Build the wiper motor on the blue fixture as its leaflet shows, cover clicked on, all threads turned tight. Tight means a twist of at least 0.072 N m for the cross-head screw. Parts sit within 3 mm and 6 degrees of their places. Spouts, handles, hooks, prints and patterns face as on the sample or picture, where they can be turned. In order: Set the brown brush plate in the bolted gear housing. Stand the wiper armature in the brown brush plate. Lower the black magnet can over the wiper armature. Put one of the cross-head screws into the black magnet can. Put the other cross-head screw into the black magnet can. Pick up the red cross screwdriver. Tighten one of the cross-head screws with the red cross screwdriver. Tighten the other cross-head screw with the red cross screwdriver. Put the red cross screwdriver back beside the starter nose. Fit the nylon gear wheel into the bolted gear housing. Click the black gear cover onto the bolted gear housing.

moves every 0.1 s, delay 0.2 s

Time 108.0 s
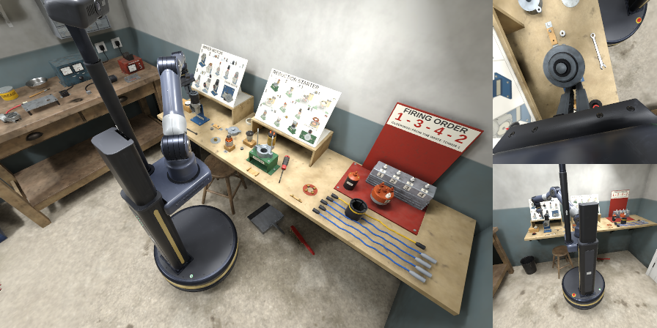C546 R410687581515598485435498424008e414609509

R501504498
R501504498500499501500
R501503499
R500503499
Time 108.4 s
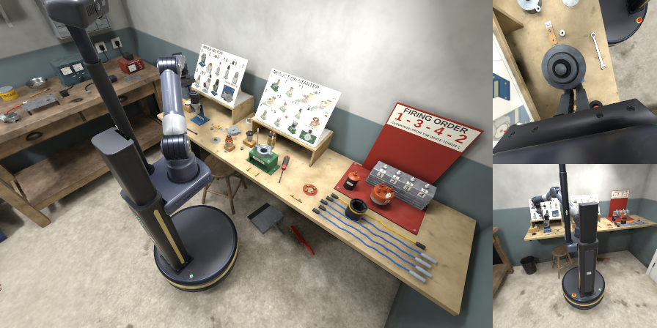C546 R410688581515598485435498424008e414609509

R500503499
hold
R500500498
hold
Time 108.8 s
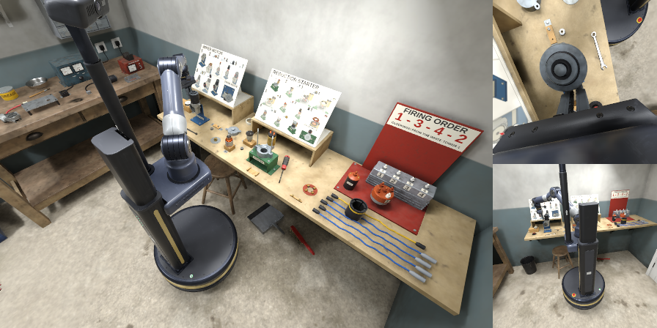C546 R410690581514598485436498424008e414609509

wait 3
R501500499
R501501499
R501502499
R500502499
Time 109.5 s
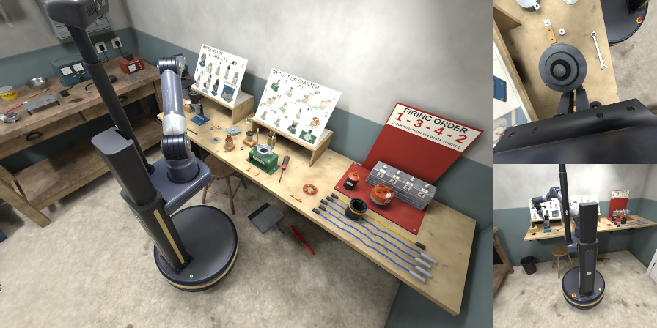C546 R410690581514598485436498424008e414609509

R500502499
hold
R500500499
hold
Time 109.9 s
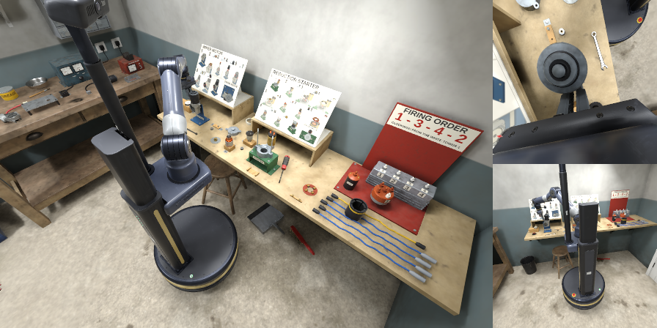C546 R410691580515598485436498424008e414610509

hold
R500500499500500500510
R500500499500500500508
hold
R501499499
hold
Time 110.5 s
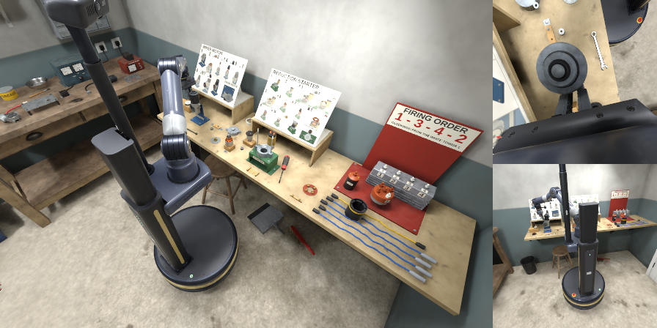C546 R410692581515598484436497424016e414610510

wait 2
R499493500
R497486502
R493478505501499500500
R491471507501497500500
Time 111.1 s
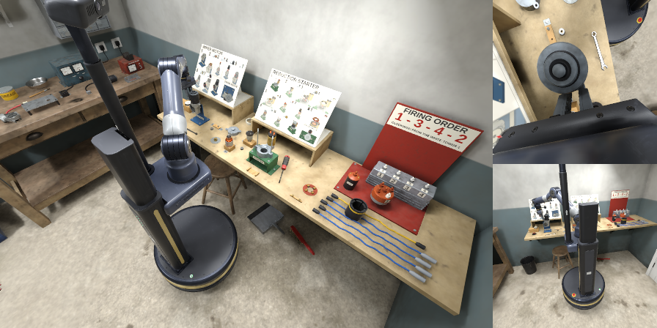C546 R410690581515598484436497424016e414610510

R494463507501491501500
R500459504502485502503
R509464499502480502500
R518473495502475501500
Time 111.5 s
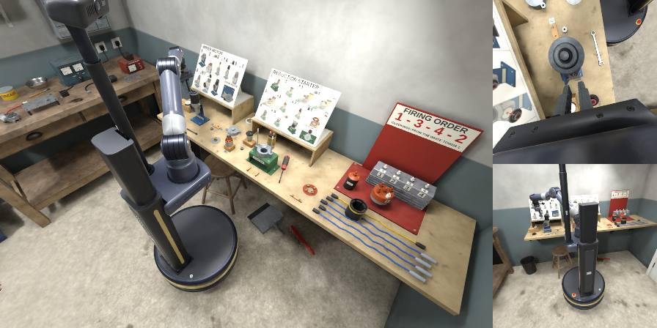C546 R407676584515598488444498417017e413608508

R530483489502469501500
R540491483502465501500
R544500478501463500500
R544509475501462499500
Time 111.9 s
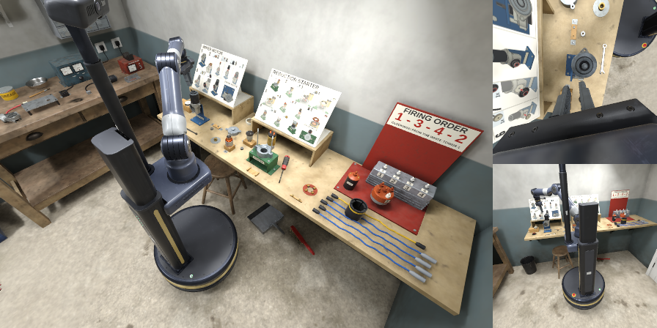C546 R417666581515599497482500402019e419597498

R538520474501464499500
R533529473500465499503
R529538473500465498500
R525543474500467498500
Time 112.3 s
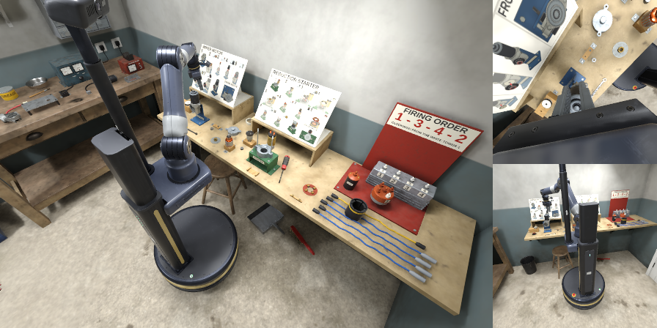C546 R435673571513599507537502407019e426588485

R521547477500469498500
R518550481501472498500
R516553484501475498500
R514552487500479498500
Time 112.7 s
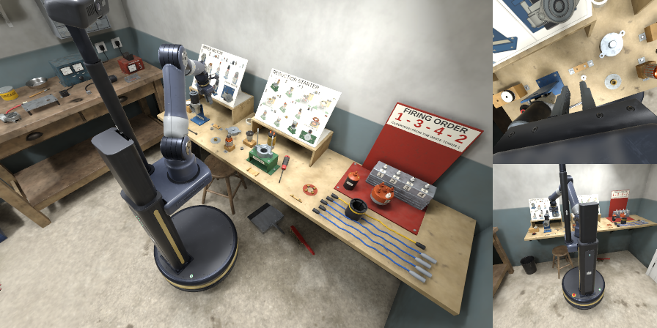C546 R445693561510599514576501435022e431588484

R511546493500486498500
R507538497501492499500
R504526500501496500500
R502515500500499500500
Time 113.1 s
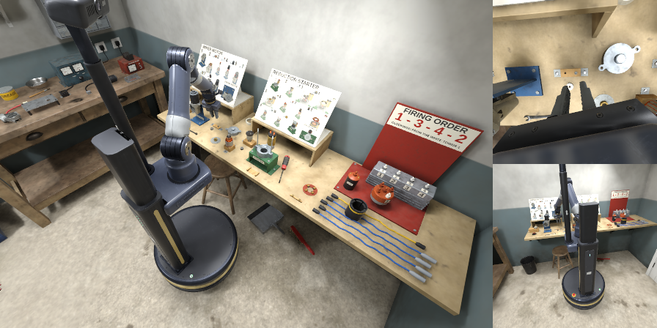C546 R450715557508598517591500458022e436595493

R501506500
hold
hold
hold
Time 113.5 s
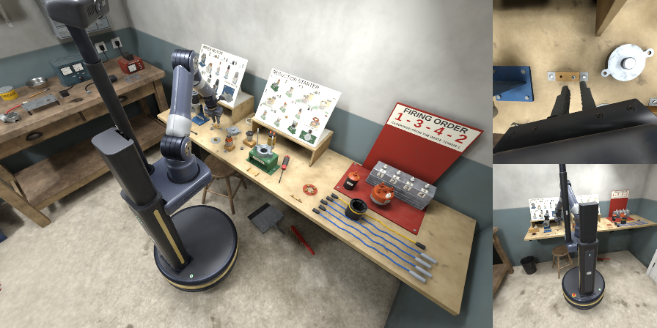C546 R451721557508598517591500460022e437597496

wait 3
R500502500
R500506501
R501511503
R502516504500499500497
R502517504
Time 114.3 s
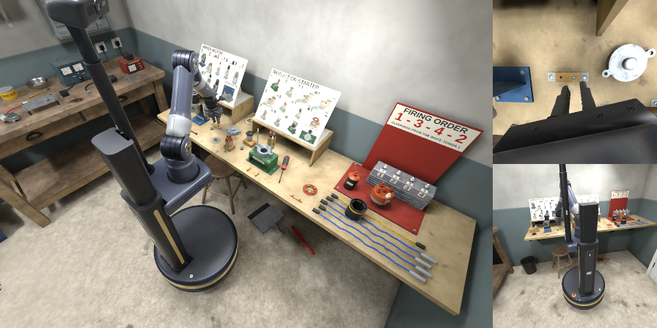C546 R451723558508598517591500460022e437599498

R501516503
R501512501
R501508500
R501503500
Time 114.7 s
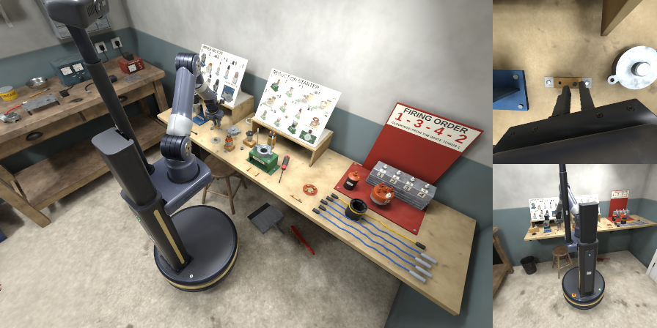C546 R452730560507598517592500460019e439604503

hold
hold
R500499499500500500481
hold
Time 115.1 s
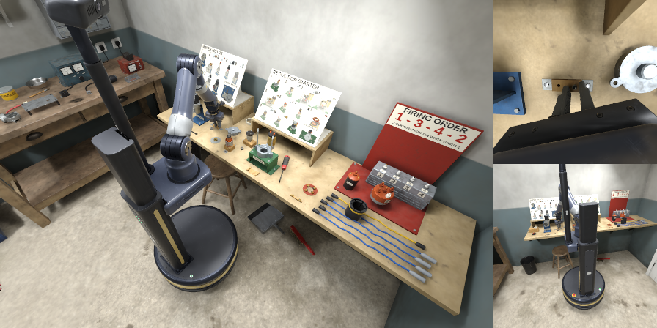C546 R452732560508598517592500460019e439604503

hold
hold
hold
hold
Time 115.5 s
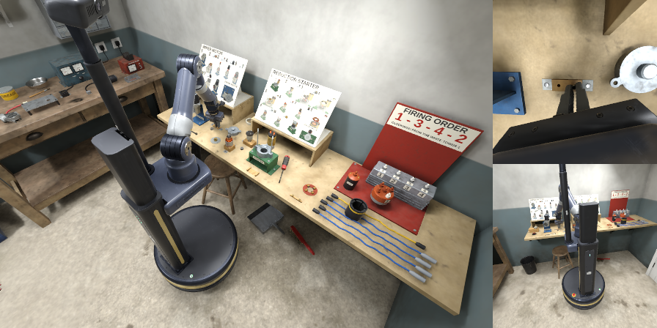C546 R452732560508598517592500460008e439604503

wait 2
R500494499
R500487499
R500475499
R499464499500498500500
R496452499500492500500
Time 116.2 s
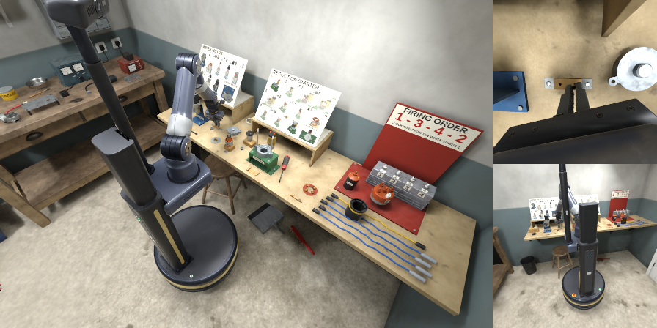C546 R452726560508598517592500460008e438601500

R493442499499486500500
R489439499499479499500
R485438500499472500500
R481441501499466500500
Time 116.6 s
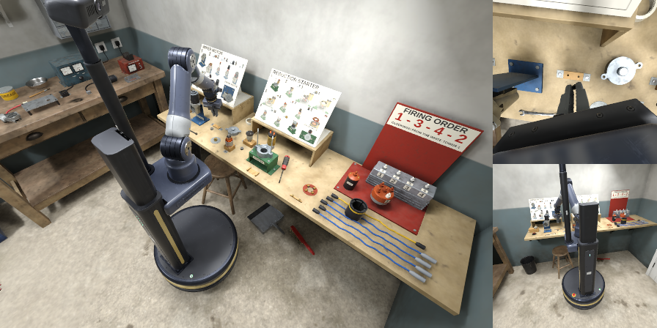C546 R449702560504598518598499481008e434590487

R478445502499463500500
R476456503500462501500
R474468504500462501500
R474489507500465501500
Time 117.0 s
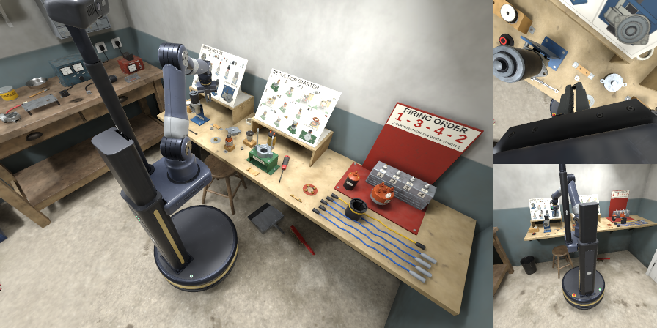C546 R439678561493598517594501535008e431584476

R474505510501469501500
R479519510501478501500
R485526508501487501500
R491524505500494501500
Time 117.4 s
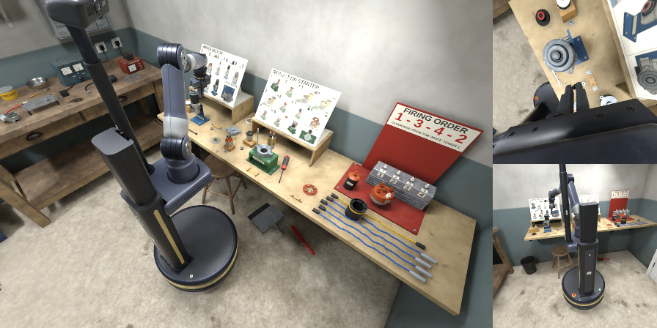C546 R428679565485598513569502573008e429586481

R496516501500498500500
R499507499
hold
R501499499
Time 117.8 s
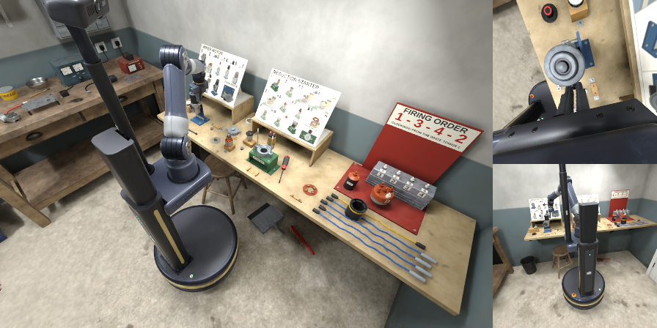C546 R425687567483598512564502576008e429589486

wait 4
R500500499
hold
R500501499
R500502499499500501500
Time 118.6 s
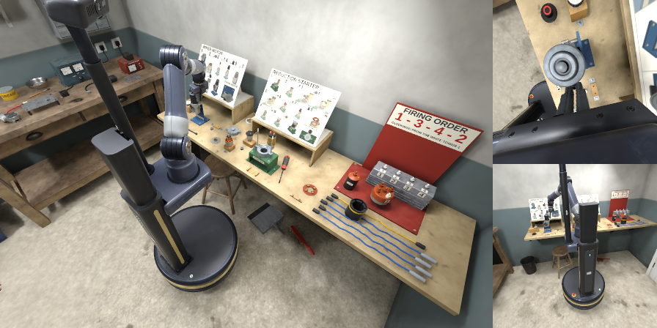C546 R425687567484598512565502576008e429589486

R500503500
R501503500
R500504499499500500500
R500504499
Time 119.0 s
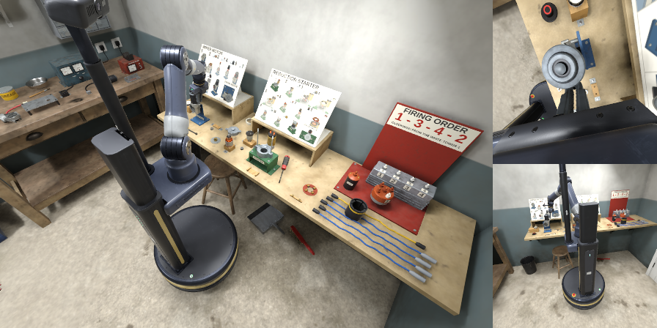C546 R425688567483598511565503576008e429590487

R500502499
R501501499
hold
hold
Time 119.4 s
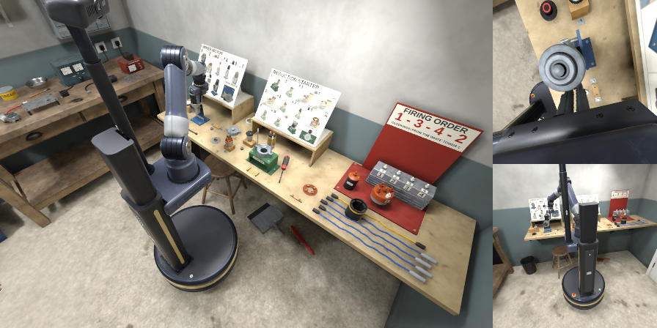C546 R425690567483598510565504576008e429590488

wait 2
R500500498
R500501498
R501502499
R501502499
R501502499
